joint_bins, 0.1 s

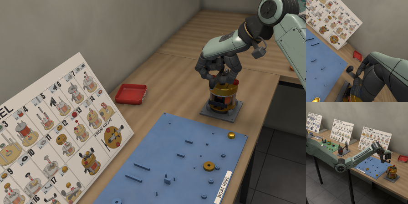R joints 7 35 85 23 -85 -39, 766 2 152, 10 -4 -99, 82 57 6, 4, tips 22 38 129, 24 70 131, 8 54 76, -14 51 68. Torso joints 623. Base. Camera 185 474 635, 73 -33 -60, -47 -88 -8

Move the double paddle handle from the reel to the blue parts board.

121 120 137 123 130 134 0 128 128 128 128 128 128 128 128 128 128 128 128 128 128 128 128
